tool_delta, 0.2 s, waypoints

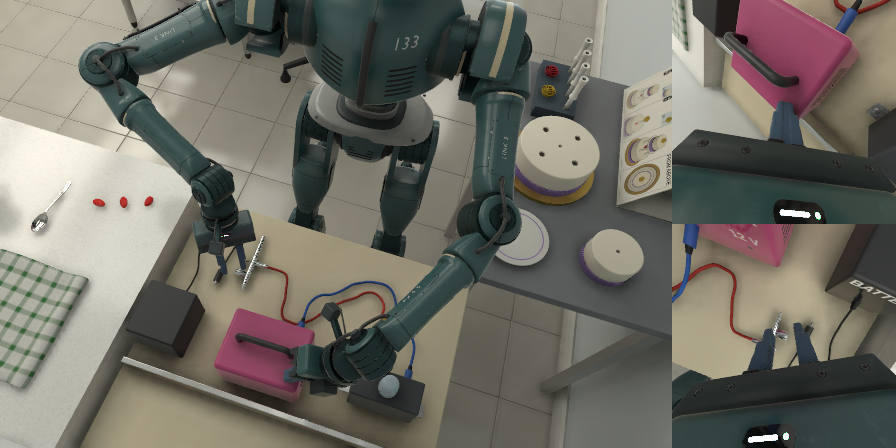R -170 993 441, 8 94 -32, -95 -2 -30, 27. L -38 941 206, -60 80 2, 80 60 -3, 0. Base. Camera 1071, 4 88 48, 100 -4 0

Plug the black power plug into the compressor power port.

R490517498486510535500 L499502504500499500501
